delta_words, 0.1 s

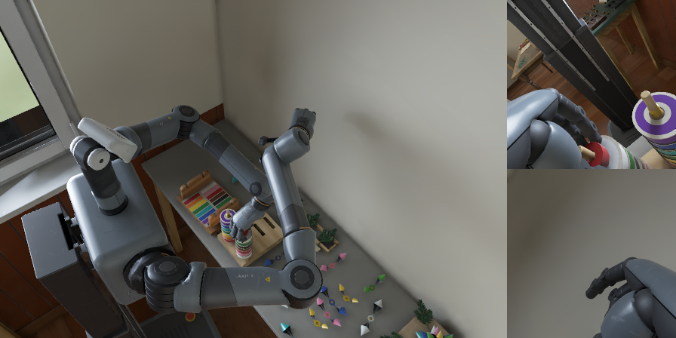R 137 962 917, 15 90 42, 27 -44 86, 48, tips 17 2 124, 27 90 125, 6 44 75, -13 40 66. L -43 1283 756, 0 100 -1, 82 0 57, 24, tips 17 -25 123, 25 -65 124, 6 -67 124, -14 -61 121. Camera 1479, 0 78 62, 100 1 0

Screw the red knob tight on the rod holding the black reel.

R away 1 close 1t500500500i500501500m500500500r500500500 L down 4 away 1 cw 4 close 15t503476493i499514495m500508498r499499500
